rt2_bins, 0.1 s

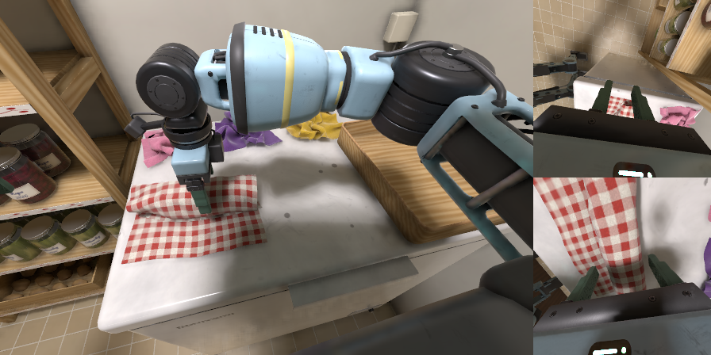R 504 22 62, -1 2 -100, 99 -14 -1, 88. L 481 297 152, 0 1 -100, 100 -4 0, 34. Base. Camera 212 -21 391, 65 -18 -74, -26 -96 0

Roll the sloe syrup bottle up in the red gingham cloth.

0 128 128 125 128 128 128 51 128 128 128 128 128 128 176 128 128 128
